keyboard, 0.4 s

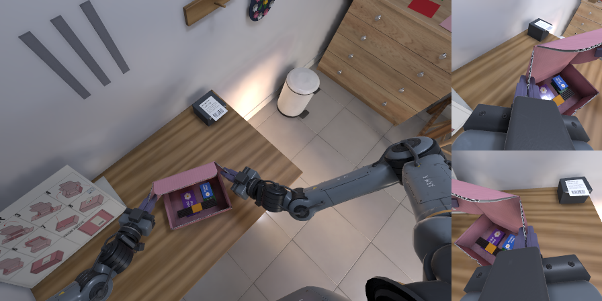R 0 757 207, -70 50 51, 58 -2 81, 6. L -256 757 115, 21 50 84, 97 2 -26, 6. Base. Camera 927, 0 93 36, 100 0 0

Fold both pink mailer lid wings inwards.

R> a17 f1 s14 k1 e27 j1 x6 L> d22 s1 i1 q28 l1 x6
